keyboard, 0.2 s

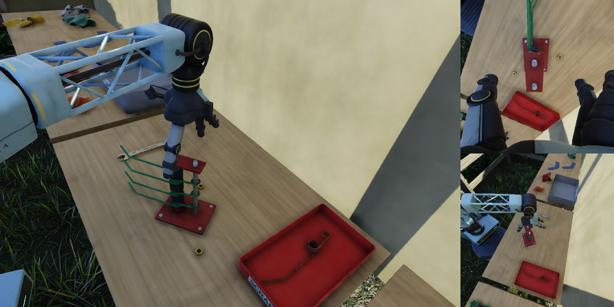R -76 454 556, -1 100 0, 35 0 94, 152, tips 0 -92 176, 30 124 157, 0 89 179, -30 125 157. Base. Camera 716, 6 64 77, 100 -9 0

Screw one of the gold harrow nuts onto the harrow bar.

> d2 r1 w4 e1 x10 thumb 0 7 0 middle 0 -7 0
